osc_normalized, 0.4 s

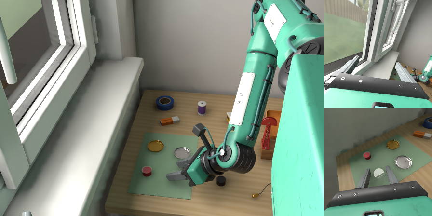R 333 -468 22, 73 -29 -62, -38 -93 -1, 46. L 520 17 377, 44 -90 -7, -90 -44 6, 110. Camera 231 270 800, 14 -79 -60, -99 -16 -3

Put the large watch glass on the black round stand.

[0.012, -0.009, -0.042, 0.000, 0.000, 0.000, 0.16, 0.000, -0.001, 0.000, 0.000, 0.000, 0.000, -1.00]
